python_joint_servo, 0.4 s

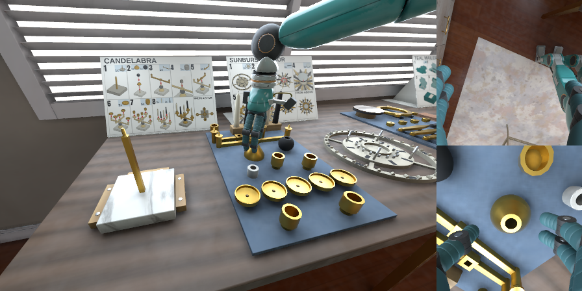R joints 68 77 -70 96 87 -71 -83, 464 -369 60, 0 1 -100, -47 88 1, 69, tips 0 -44 146, 12 42 147, -12 42 147. L joints 87 137 -55 120 -55 102 -77, 221 468 396, 0 0 -100, 0 -100 0, 126, tips 0 75 145, 12 -74 147, -12 -74 147. Torso joints 465. Base. Head -34 30. Camera 182 -50 279, 72 -48 -50, -56 -83 0
right.servo_j([1.186, 1.345, -1.224, 1.683, 1.514, -1.247, -1.445])
right.gripper.move(0.069)
right.move_thumb(0.000, -0.044, 0.146)
right.move_index(0.012, 0.042, 0.147)
right.move_middle(-0.012, 0.042, 0.147)
left.servo_j([1.525, 2.384, -0.951, 2.096, -0.960, 1.781, -1.339])
left.gripper.move(0.126)
left.move_thumb(0.000, 0.075, 0.145)
left.move_index(0.012, -0.074, 0.147)
left.move_middle(-0.012, -0.074, 0.147)
torso.move(0.465)
base.move(0.000, 0.000, 0.000)
head.move(-0.592, 0.523)

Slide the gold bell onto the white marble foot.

right.servo_j([1.139, 1.308, -1.240, 1.652, 1.472, -1.194, -1.444])
right.gripper.move(0.070)
right.move_index(0.012, 0.043, 0.146)
right.move_middle(-0.012, 0.043, 0.146)
left.servo_j([1.525, 2.385, -0.952, 2.096, -0.960, 1.781, -1.339])
